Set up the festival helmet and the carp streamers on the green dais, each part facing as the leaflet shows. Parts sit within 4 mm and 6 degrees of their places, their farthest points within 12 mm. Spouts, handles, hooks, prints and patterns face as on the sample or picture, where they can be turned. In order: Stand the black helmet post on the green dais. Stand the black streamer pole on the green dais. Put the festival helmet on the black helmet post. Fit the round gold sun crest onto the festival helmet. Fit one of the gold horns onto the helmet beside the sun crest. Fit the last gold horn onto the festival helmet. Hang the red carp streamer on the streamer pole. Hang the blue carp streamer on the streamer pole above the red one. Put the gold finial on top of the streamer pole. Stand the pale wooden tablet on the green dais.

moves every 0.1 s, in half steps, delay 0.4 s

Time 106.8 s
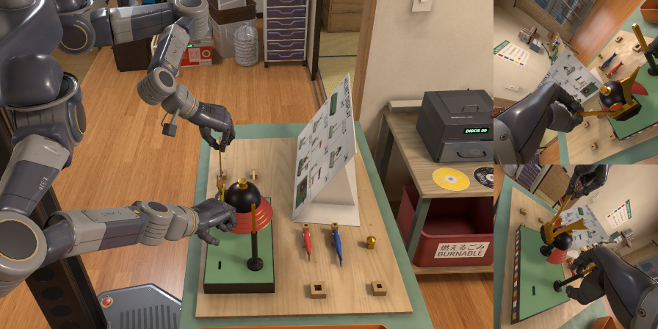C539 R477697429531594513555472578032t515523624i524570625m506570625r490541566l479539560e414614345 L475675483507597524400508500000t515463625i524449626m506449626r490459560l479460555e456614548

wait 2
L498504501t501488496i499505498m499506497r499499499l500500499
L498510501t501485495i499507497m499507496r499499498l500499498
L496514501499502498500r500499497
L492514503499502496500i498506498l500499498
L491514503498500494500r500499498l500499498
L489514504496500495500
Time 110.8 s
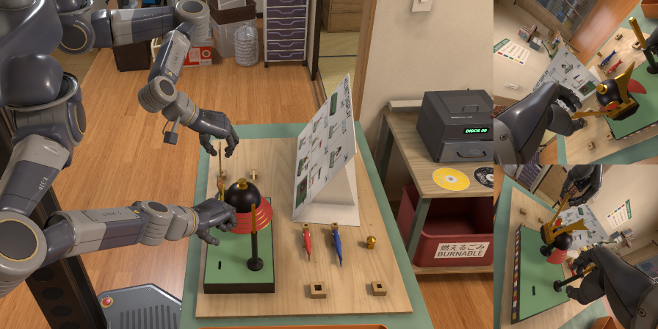C539 R477697429531594513555472578032t515523624i524570625m506570625r490541566l479539560e413615345 L475679482507597524400508498019t515470625i524437625m506437626r490460566l479461560e456617546

R503482478506514500500 L497472503
R507472466509524501500 L500454506496502499500
R511464458511532501500 L503442516489508499500e484468547
R518460460511536502500e453496503 L507450527480512498500e468474580
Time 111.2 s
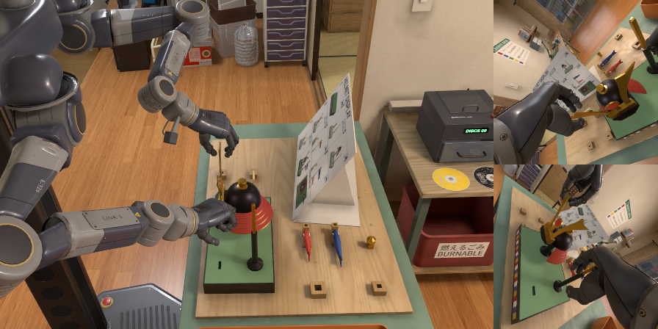C539 R477697428531594513556471578032t515523624i524570625m506570625r490541566l479539560e412616345 L475679482507597524400508498019t515470625i524437625m506437626r490460566l479461560e456617546

R531456466511536502500e473494501 L510472537472516499500
R551454483509534501500e522488497 L514486542470518498500
R574450500505534503500e570488493 L514492542470520498500
R588450510503532503500e603482499 L515492539470520498500
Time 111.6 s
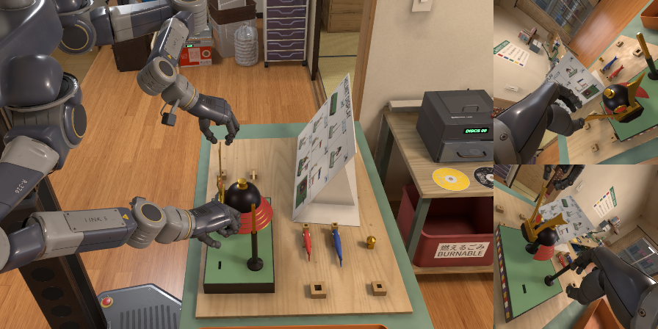C539 R481689419533594513573466560032t515523624i524570625m506570625r490541566l479539560e399614345 L476667485509598516400508503019t515470625i524437625m506437626r490460566l479461560e453611556

R592450517503530503500 L515492539470518498500
R592456530500530506500 L513492540470518498500
R589468546500530513500 L511492539470520498500
R581484564498528520500 L513492538468520498500
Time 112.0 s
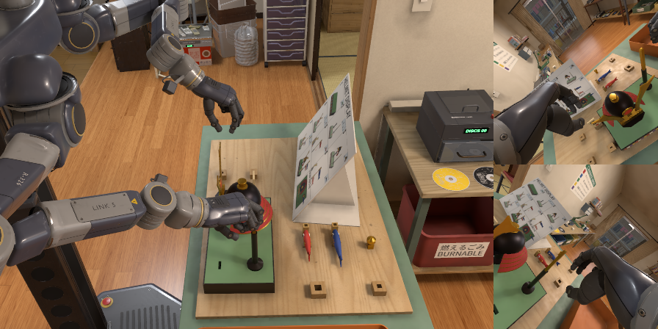C539 R496679418533594510586466538032t515523624i524570625m506570625r490541566l479539560e412611345 L480665493511599492402512515019t515470625i524437625m506437626r490460566l479461560e435615579

R568502576496524527500 L513492540468520498500e423486534
R556520585496518531500 L514492535472518497500e446472522
R547532588498516532500 L512492530475514496500e464480512
R538548582498514530500 L508494518484508497500e479494507
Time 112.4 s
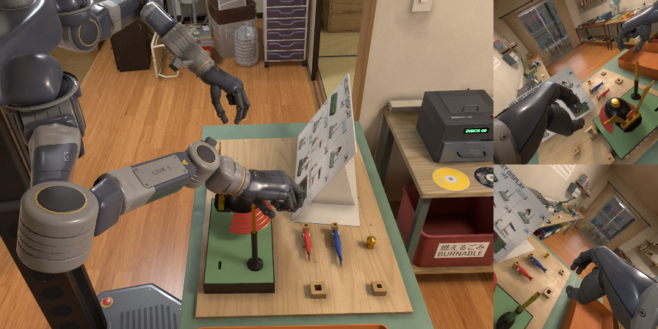C539 R516672427525597503595475518032t515523624i524570625m506570625r490541566l479539560e442605354 L483663500509594468405518526019t515470625i524437625m506437626r490460566l479461560e413619592

R533566573499510528500
R527582554498508520500
R520596535499506511500
R513602519499502504500e520560548
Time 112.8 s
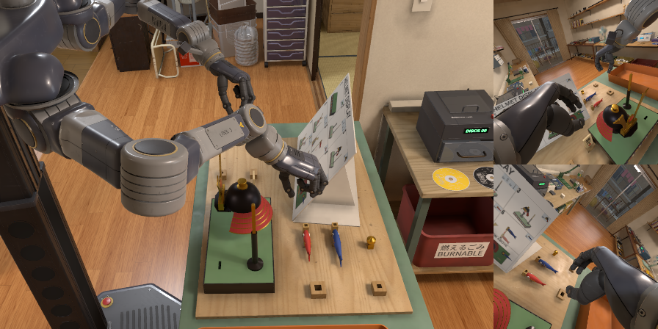C539 R526680445501600499600499505032t515523624i524570625m506570625r490541566l479539560e467605375 L486662506507587451408525531019t515470625i524437625m506437626r490460566l479461560e404615595

R508602510
R504582505
R501558502 L497498499
R500530500
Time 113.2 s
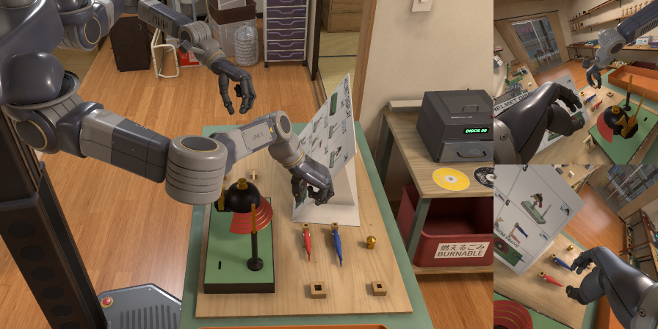C539 R531700455489599498599511501032t515523624i524570625m506570625r490541566l479539560e475618390 L486662506507587451409525532019t515470625i524437625m506437626r490460566l479461560e404615595

hold
hold
hold
hold
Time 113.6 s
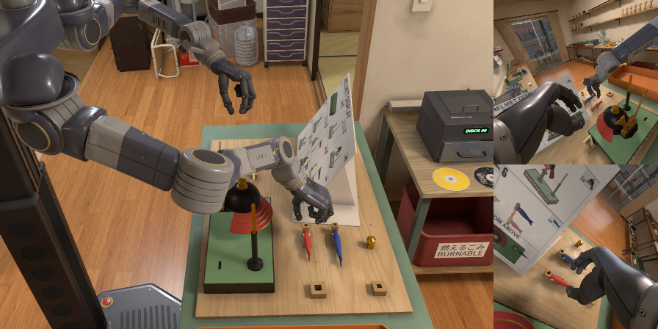C539 R532714456489599498599511501032t515523624i524570625m506570625r490541566l479539560e475627393 L486662506507587451409525532019t515470625i524437625m506437626r490460566l479461560e404615595

R499498498
L499500496
R499498498
L497500497
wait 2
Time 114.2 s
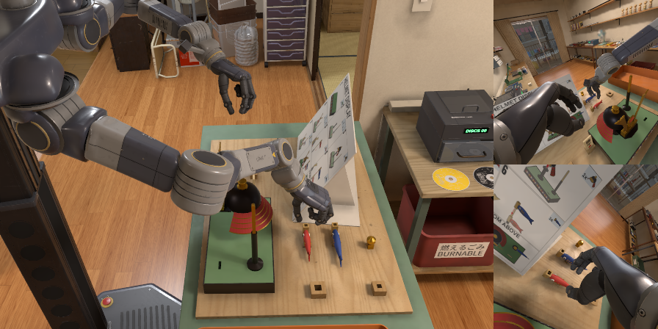C539 R532714456490599498599510501032t515523624i524570625m506570625r490541566l479539560e475627393 L486662506507587451409525532019t515470625i524437625m506437626r490460566l479461560e404615595

Re504488507 L497498499
Re511468515
Re517452524
Re517444530
Re517448539
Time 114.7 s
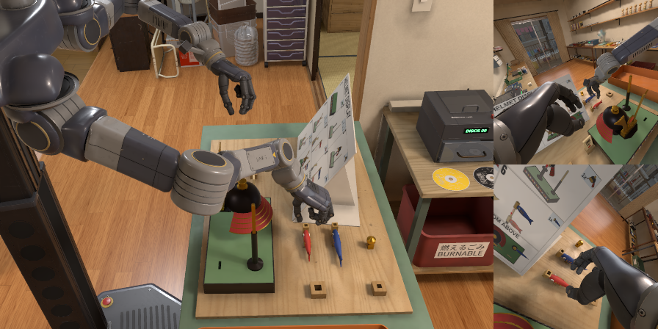C539 R532714455490599498599510501032t515523624i524570625m506570625r490541566l479539560e475625394 L486662505507587451409525532019t515470625i524437625m506437626r490460566l479461560e404615595

Re516450541
Re512458542
Re505470528
hold
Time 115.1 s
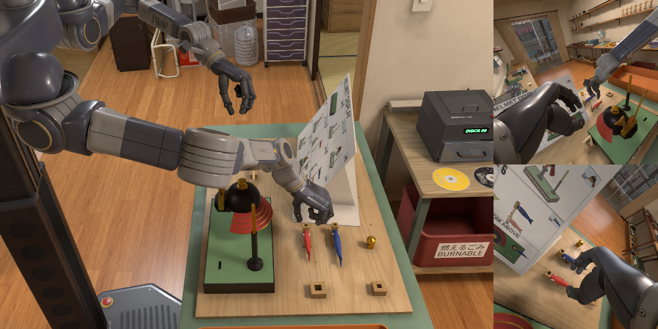C539 R532714455490599498599510501032t515523624i524570625m506570625r490541566l479539560e479614400 L486662506507587451409525532019t515470625i524437625m506437626r490460566l479461560e404615595

hold
hold
hold
R497514499e501524497
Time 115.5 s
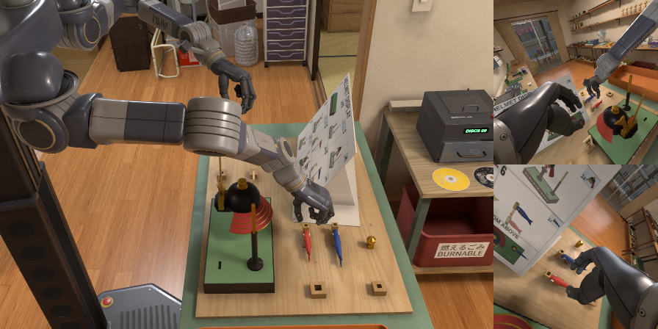C539 R532714456490599498599510501032t515523624i524570625m506570625r490541566l479539560e480608406 L486662506507587451409525532019t515470625i524437625m506437626r490460566l479461560e404615595

R498532501e497546492
R498556501e496572493
R499570498e489588493
R499564498e489582498
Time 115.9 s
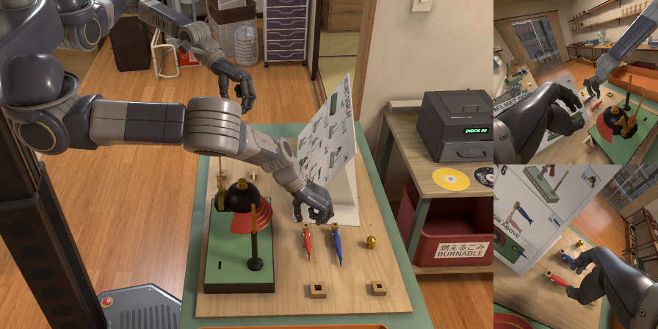C539 R532715455490599498599510501032t515523624i524570625m506570625r490541566l479539560e480609405 L486662506507587451409525532019t515470625i524437625m506437626r490460566l479461560e404615595

R499548498e487562500
R496538499e487552500
R497528499
R497516499
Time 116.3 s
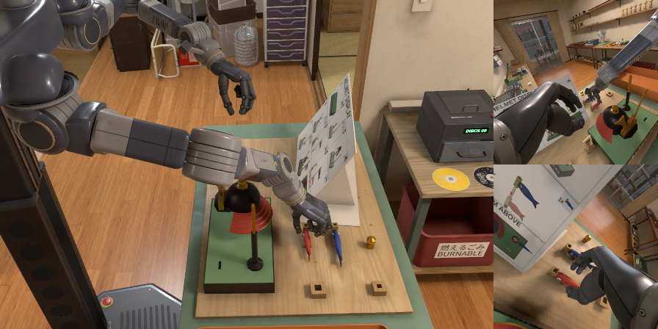C539 R532728456489599498599511501032t515523624i524570625m506570625r490541566l479539560e478625404 L486662506507587451409525532019t515470625i524437625m506437626r490460566l479461560e404615595

hold
hold
hold
Rt500505500i500495500m500496500
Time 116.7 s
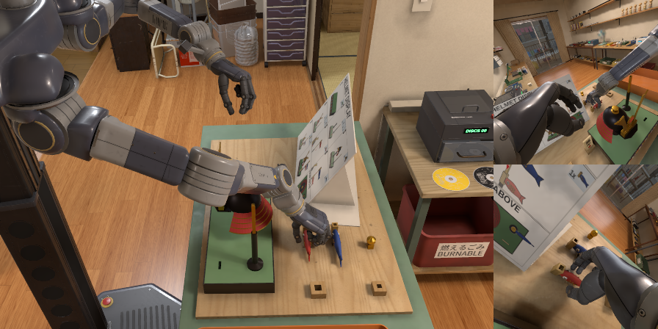C539 R532735456490599498599511501032t515523624i524570625m506570625r490541566l479539560e476633404 L486662506507587451409525532019t515470625i524437625m506437626r490460566l479461560e404615595

hold
Ri500495500m500496500
Rt500503500i500494500m500496500
Rt500503500i500495500m500496500
Rt500503500i500494500m500496500
Rt500503500i500494500m500496500
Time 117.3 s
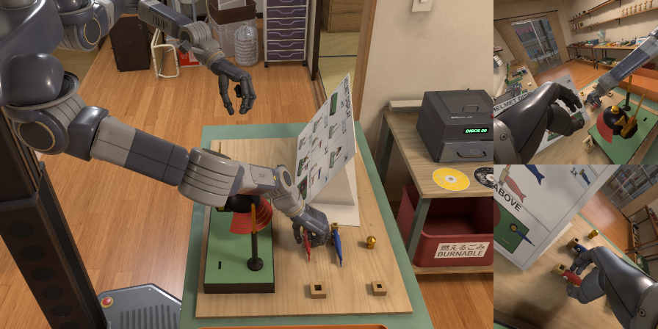C539 R532735456490599498599510501024t515527624i524566625m506567625r490541566l479539560e476633404 L486662506507587451409525532019t515470625i524437625m506437626r490460566l479461560e404615595

Rt500504500i500499499m500496500
Rt500499500i499500499m500496500
Rm500498500
Rt501505499i499494499m500499499r500500499l500500499
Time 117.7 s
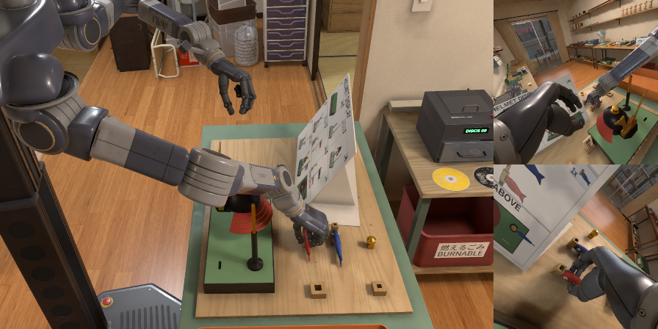C539 R532735456490599498599510501017t515530624i524561626m506562625r490541566l479539560e476633404 L486662506507587451409525532019t515470625i524437625m506437626r490460566l479461560e404615595

Rt501512497i499492499m500498498r500500497l500500498
Rt501515496i499491498m500496498l501500497
Rm500495498r500500497
Rr500500497l501501497
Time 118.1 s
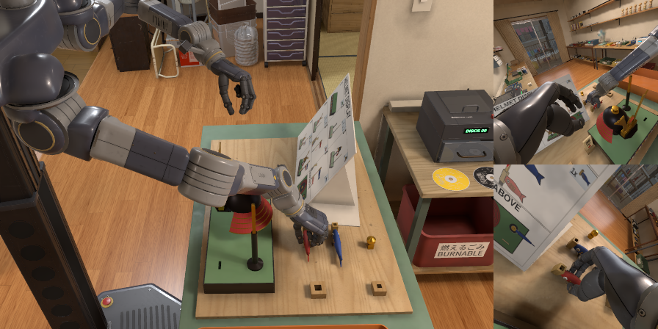C539 R532735456490599498599510501016t515529624i524561625m506559625r490541566l479539560e476633404 L486662506507587451409525532019t515470625i524437625m506437626r490460566l479461560e404615595

Rr500500497
Rr500500497l500500498
Rr500500497l500500498
hold
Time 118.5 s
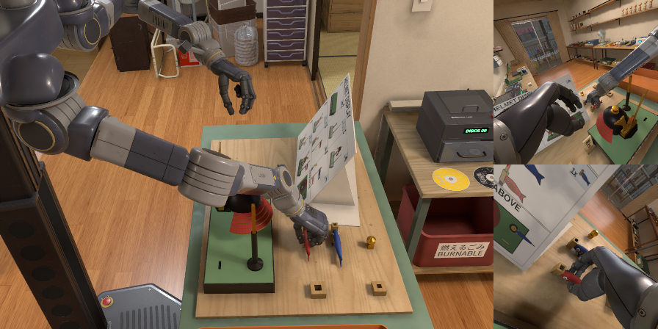C539 R532735456490599498599510501013t515531624i524559626m506559625r490540563l479539557e476633404 L486662506507587451409525532019t515470625i524437625m506437626r490460566l479461560e404615595

Rr500501497l500501498
hold
hold
Ri498491497r499501498l500501499
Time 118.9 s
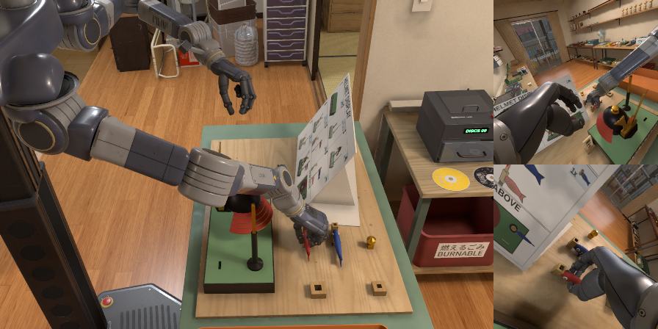C539 R532735456490599498599510501013t515531624i524559626m506559625r490540560l479540554e476633404 L486662506507587451409525532019t515470625i524437625m506437626r490460566l479461560e404615595

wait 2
R497484499502500499500
R497468499504500501500
R497452499
R496438499
R497418497e505446477
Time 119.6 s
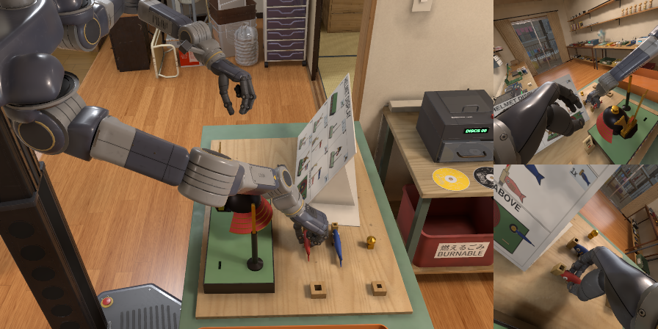C539 R532735456490599498599510501013t515531624i524559626m506559625r490542556l478541551e476632403 L486662506507587451409525532019t515470625i524437625m506437626r490460566l479461560e404615595

R496402495e504432475
R490396489e498430469
R485402482e492434465
R488426483
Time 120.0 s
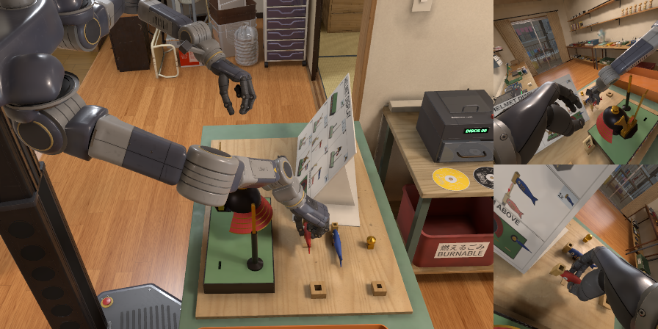C539 R532723456490599500599510501013t514531624i523559626m506559625r490542556l478541551e477624397 L486662505507587451409525532019t515470625i524437625m506437626r490460566l479461560e404615595

R492452488
R496476495
hold
hold
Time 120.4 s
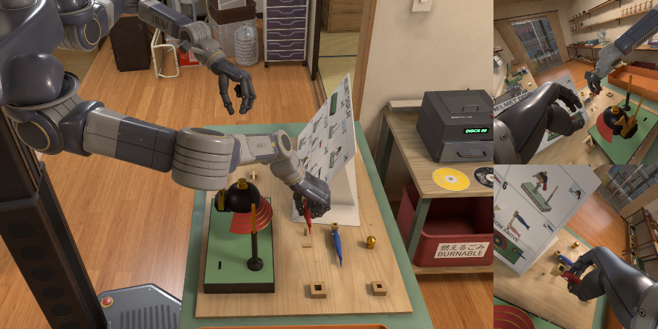C539 R530702453490599500599510501013t514531624i523559626m506559625r490542556l478541551e475610390 L486662506507587451409525532019t515470625i524437625m506437626r490460566l479461560e404615595

R497498499
hold
R497498499e496530489 Le502500499
Rt503513497m500496499r500501500l500501499e489562479
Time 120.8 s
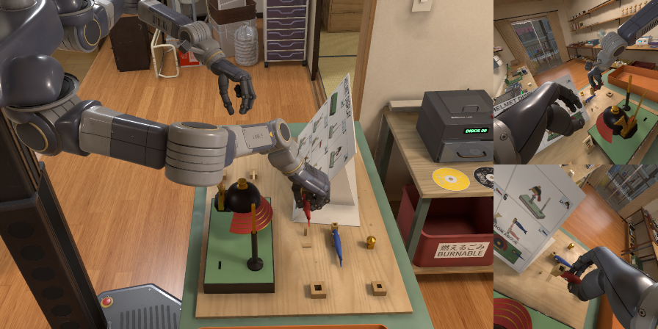C539 R530698452489599500599511501013t514531624i523559626m506559625r490542556l478541551e475608389 L486662505507587451409525532019t515470625i524437625m506437626r490460566l479461560e404615595

Re485576480
Re482578485
R497500499e480578492
Re475582496
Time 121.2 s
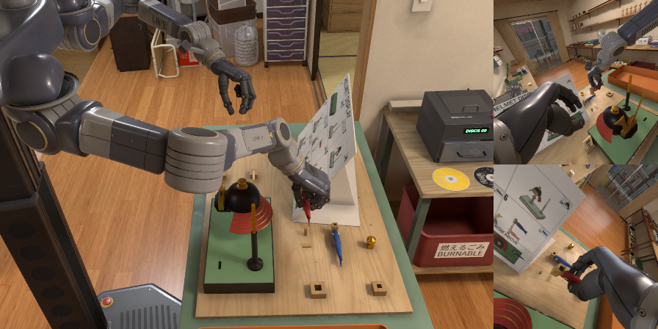C539 R530697452489599500599511501013t514531624i523559626m506559625r490542556l478542551e474614386 L486662506507587451409525532019t515470625i524437625m506437626r490460566l479461560e404615595

Re476578504
R497498499e477568508
R495484497e487536504
R492466494
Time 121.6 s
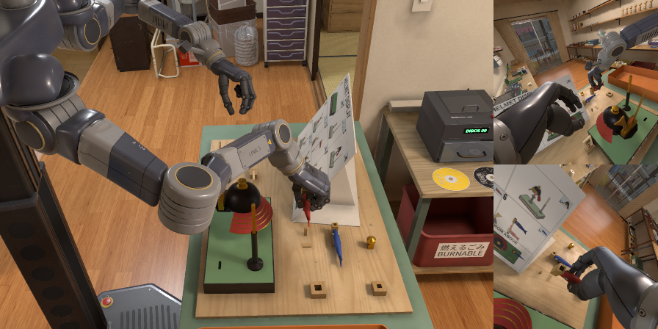C539 R530697452489599500599511501013t515531625i524559626m506559625r490543556l478542551e469631383 L486662505507587451409525532019t515470625i524437625m506437626r490460566l479461560e404615595

R488440489499502498500
R485418486
R478408480e500460475
R470408474500502500500e497456472
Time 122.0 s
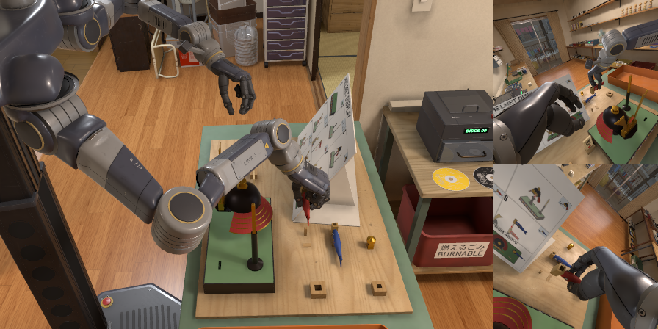C539 R529694451489599500599511501013t515531625i524559626m506559625r490543556l478542551e465640383 L486662505507587451409525532019t515470625i524437625m506437626r490460566l479461560e404615595

R456418462e486464465
R442434452500502500500e472474455
R432454443499502498500
R426470438499504498500
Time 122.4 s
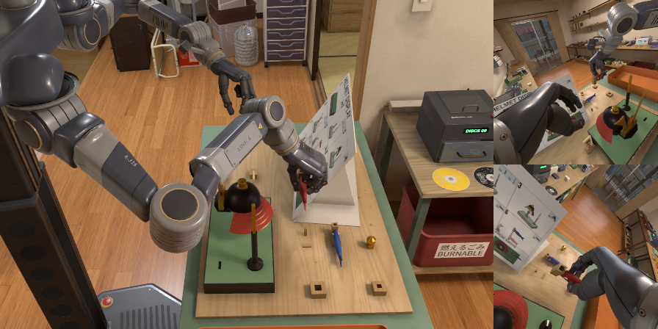C539 R525675447491600500600509500013t515531625i524559626m506559625r490543556l478542551e465632378 L486662505507587451409525532019t515470625i524437625m506437626r490460566l479461560e404615595

R421480436
R424488437498502501500e429506446
R436504448498502501500e435506459
R452520463e444514470
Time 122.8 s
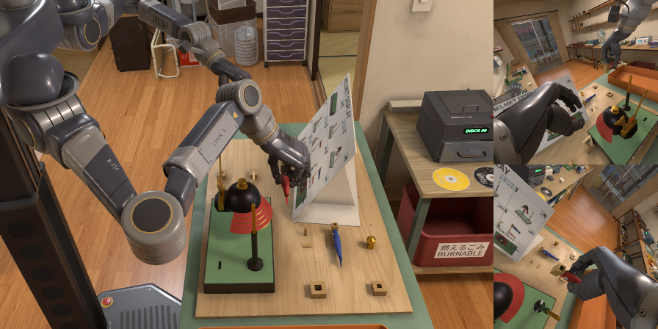C539 R511664435492600500600508498013t515531625i524559626m506559625r490543556l478542551e455629366 L486662505507587451409525532019t515470625i524437625m506437626r490460566l479461560e404615595

R475528481e464518487
R491528492e482516496
R496518499
hold
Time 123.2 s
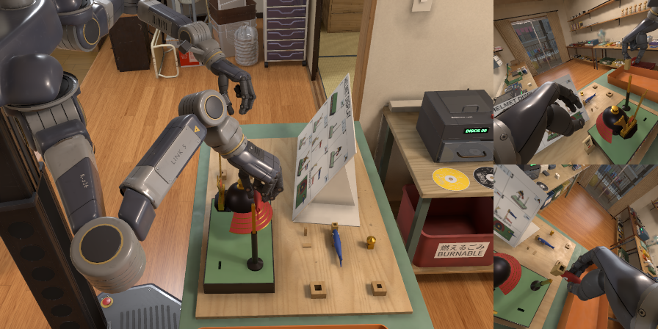C539 R497665423493600499600507496013t515531625i524559626m506559625r490543556l478542551e441631356 L486662505507587451409525532019t515470625i524437625m506437626r490460566l479461560e404615595

hold
hold
R498506501
R500512500498502501500
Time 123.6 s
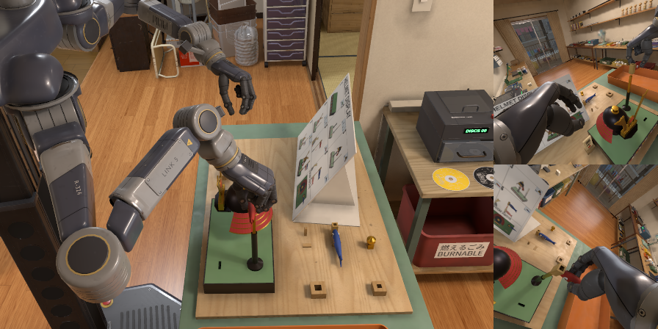C539 R497669423492600499600508496013t515531625i524559626m506559625r490543556l478542551e438634356 L486662505507587451409525532019t515470625i524437625m506437626r490460566l479461560e404615595

hold
hold
hold
hold
R497502499
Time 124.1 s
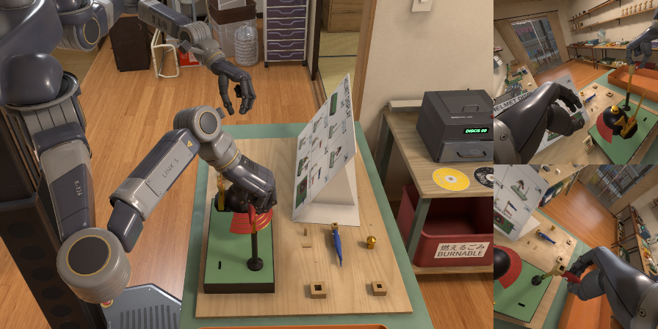C539 R497670423492600498600508495013t515531625i524559626m506559625r490543556l478542551e438634356 L486662505507587451409525532019t515470625i524437625m506437626r490460566l479461560e404615595

R498508501499498498500
R498510501
R498506501498498501500
hold
R498500501
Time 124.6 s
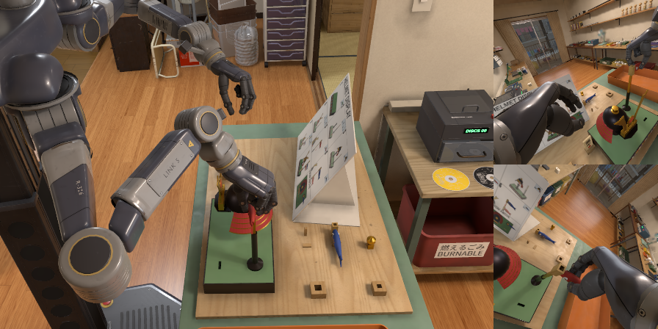C539 R497671422492600498600508495013t515531625i524559626m506559625r490543556l478542551e438635356 L486662505507587451409525532019t515470625i524437625m506437626r490460566l479461560e404615595

hold
R497500499
R497502499
R498512501t503512496i499490496
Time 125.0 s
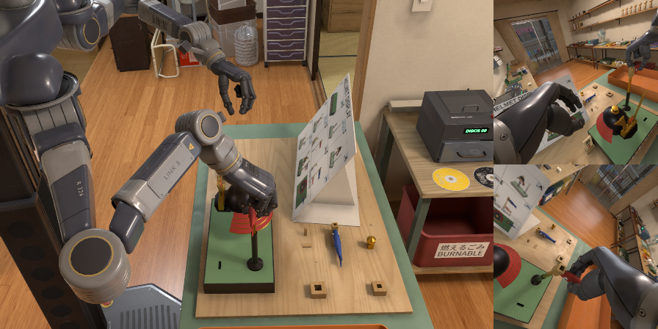C539 R497672423492600497600508497013t515531625i524559626m506559625r490543556l478542551e438635356 L486662505507587451409525532019t515470625i524437625m506437626r490460566l479461560e404615595

R498524501
R497534499
R497542499e490516501
R497546499e490514501
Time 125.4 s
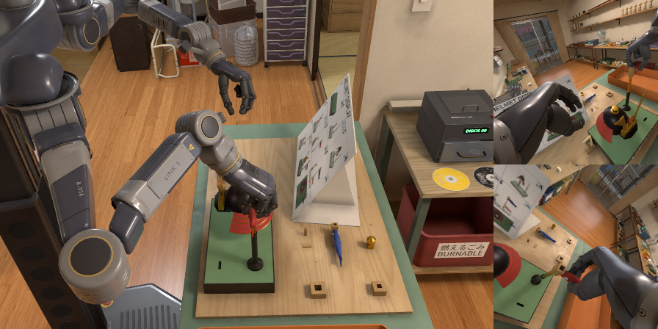C539 R497673422492600497600508497013t515531625i524559626m506559625r490543556l478542551e438636356 L486662505507587451409525532019t515470625i524437625m506437626r490460566l479461560e404615595

R498546501
R498546501
R497544499
R497536499
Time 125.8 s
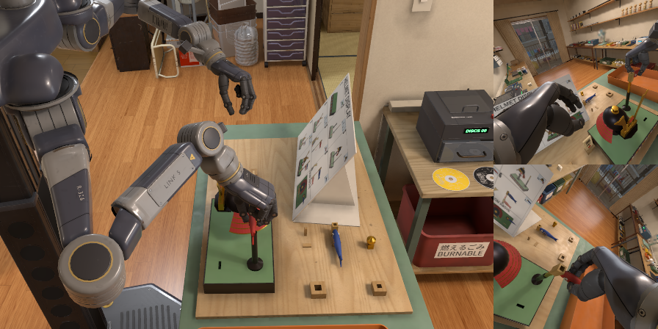C539 R497681422492600497600508497013t515530624i525558625m506559625r490543556l478542551e435639356 L486662505507587451409525532019t515470625i524437625m506437626r490460566l479461560e404615595

R497526499
R497518499
R498514501
hold
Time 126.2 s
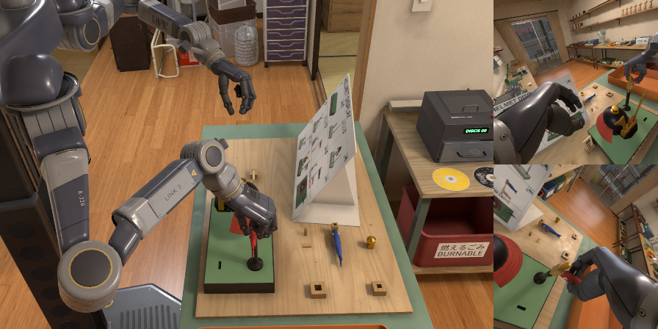C539 R497691422492600497600508497013t515530624i525558625m506559625r490543556l478542551e432644357 L486662505507587451409525532019t515470625i524437625m506437626r490460566l479461560e404615595

hold
hold
Rt502507499i499496499m500498500
Rt500499500i500499500m500499500
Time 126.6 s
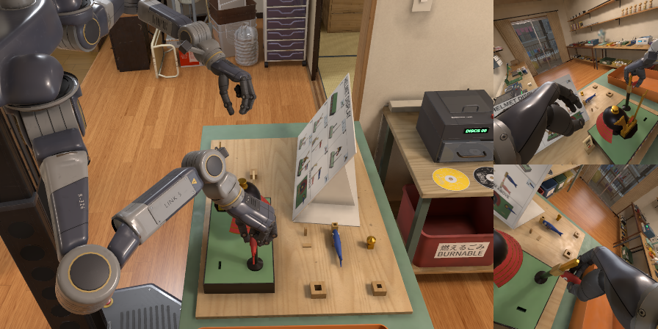C539 R497695422492600497600508497013t515530624i525558625m506559625r490543556l478542551e431645358 L486662505507587451409525532019t515470625i524437625m506437626r490460566l479461560e404615595

Rt500498500i500502500m500502500
Rt500498500i500503500m500503500
Rt500497500i500504500m500505500
R497500499t500493500i500510500m500510500r500499502l500499501
Rt500495500r500499504l501497503
Rt500498500i499507500l501498506
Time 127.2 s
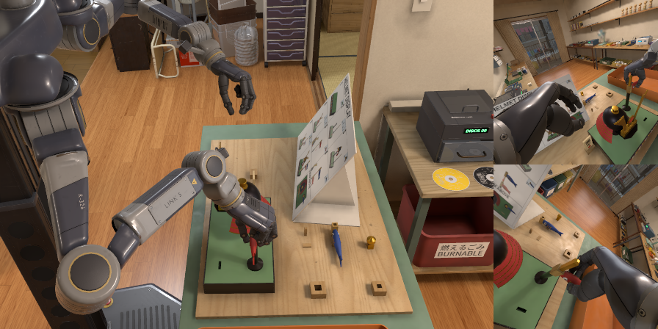C539 R497695422492600497600508497017t515528624i525559625m507560625r490543556l478542551e431645358 L486662505507587451409525532019t515470625i524437625m506437626r490460566l479461560e404615595

Rr500499506l500499504
Rl500500502
Rr500499505l500500502
Rr500500502
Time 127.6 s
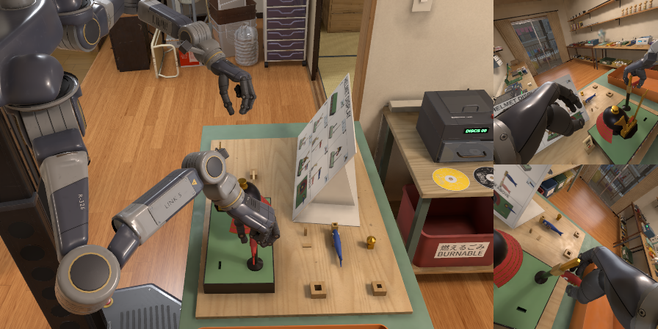C539 R497696422492600497600508497031t515523624i525569625m507569625r490542559l478540553e431646358 L486662505507587451409525532019t515470625i524437625m506437626r490460566l479461560e404615595

Rr500500502
Rl500500502
hold
Rl501500501
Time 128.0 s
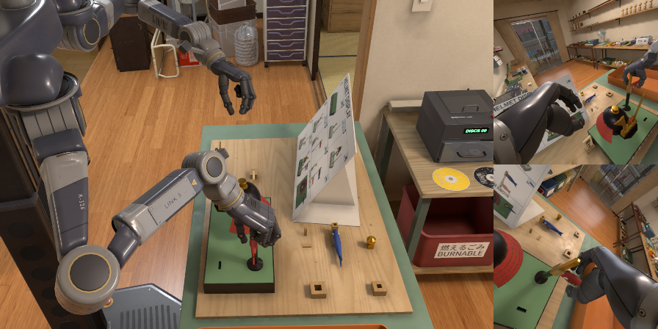C539 R497696422492600497600508497032t515523624i524570625m507570625r490540565l478540557e431646358 L486662505507587451409525532019t515470625i524437625m506437626r490460566l479461560e404615595

Rl501500501
R497490499
R498476494l500499501
R499454490e509472490
R502426487
R510410492
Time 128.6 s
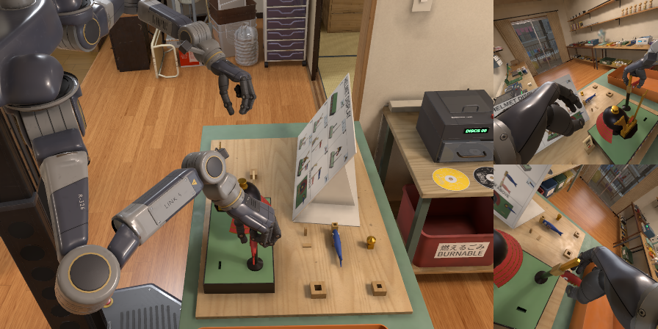C539 R497695422492600497600508497032t515523624i524570625m507570625r490541566l479540559e431645358 L486662505507587451409525532019t515470625i524437625m506437626r490460566l479461560e404615595

R522406503e547452503
R537414517e566450516
R555432530e575458528
R567464541501498502500e577472540
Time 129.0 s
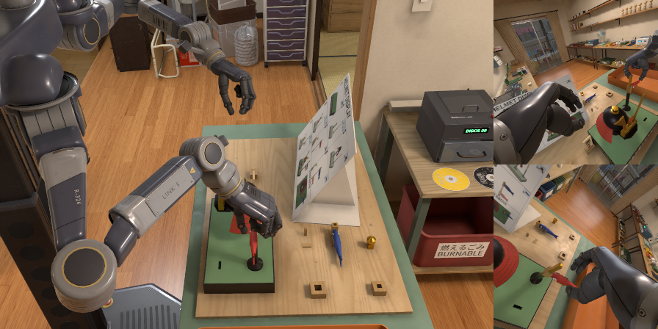C539 R498680420492600497600508496032t515523624i524570625m507570625r490540566l478539560e434638356 L486662505507587451409525532019t515470625i524437625m506437626r490460566l479461560e404615595

R575498548e574488549
R579520552502498499500e565502554
R577528552502498499500e556506555
R577532552502498499500e554506560
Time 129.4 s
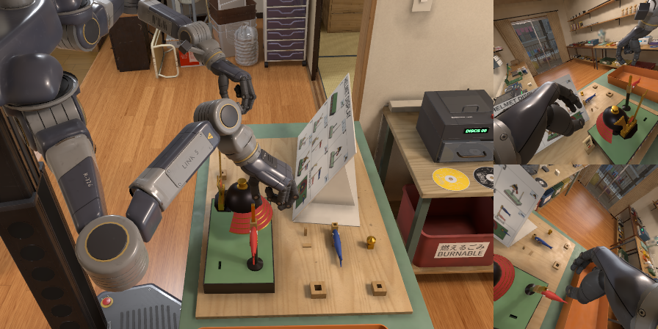C539 R510666426491600497600509497032t515523624i524570625m507570625r490540566l478539560e449629361 L486662505507587451409525532019t515470625i524437625m506437626r490460566l479461560e404615595

R579532552502498499500e551504563
R577536552502498499500e546506567
R574542551501498497500e539508567
R568554545501498497500
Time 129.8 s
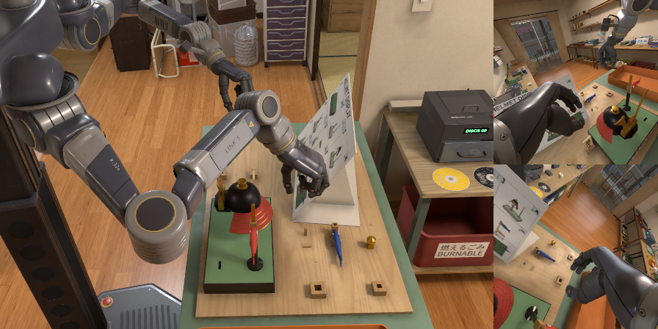C539 R527672438490599498599510499032t515523624i524570625m507570625r490540566l478539560e463629374 L486662505507587451409525532019t515470625i524437625m506437626r490460566l479461560e404615595

R556570536502498499500
R541584528
R525594517e505534545
R514598510e500534536
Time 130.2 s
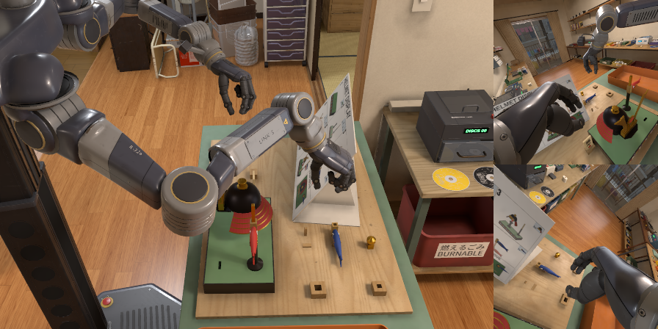C539 R544681450489599499599511501032t515523624i524570625m507570625r490540566l478539560e472631389 L486662506507587451409525532019t515470625i524437625m506437626r490460566l479461560e404615595

R508598506e495538535
R503584503e494534532
R500558500e495522523
R499532498
